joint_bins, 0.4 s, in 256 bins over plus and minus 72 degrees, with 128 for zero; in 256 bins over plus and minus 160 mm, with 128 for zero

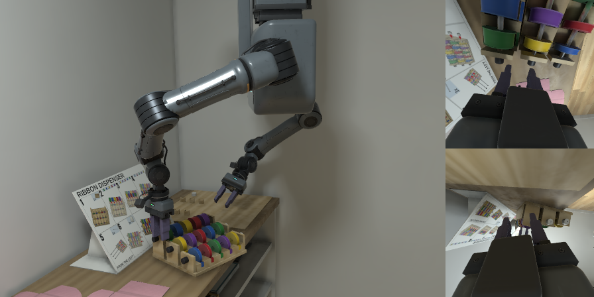R joints -50 21 23 101 -54 8 149, 186 -312 101, 55 58 -60, -83 45 -33, 42. L joints 71 13 -115 87 -60 -17 28, 395 52 116, 1 0 -100, -70 72 0, 36. Torso joints 761. Base. Camera 205 1434 677, -2 -98 -20, -100 2 -3

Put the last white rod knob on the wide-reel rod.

137 146 133 124 122 110 143 113 128 118 131 112 126 135 124 97 128 128 128 128
